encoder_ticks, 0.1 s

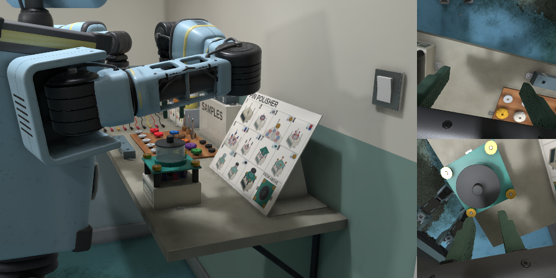R joints 106 12 -81 102 -82 99 29, 370 9 261, 1 0 -100, 87 -49 1, 33. L joints 128 64 -110 128 103 -87 47, 340 282 227, 0 0 -100, 25 97 0, 99. Torso joints 509. Base. Camera -271 -1024 529, 57 78 -27, 81 -59 1
3257,2190,1130,3203,1117,3173,2381,33,3499,2774,800,3504,3218,1058,2588,99,509,0,0,2048

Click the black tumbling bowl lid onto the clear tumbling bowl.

3313,2242,1126,3242,1179,3172,2375,60,3500,2776,800,3505,3218,1057,2588,99,509,0,0,2048
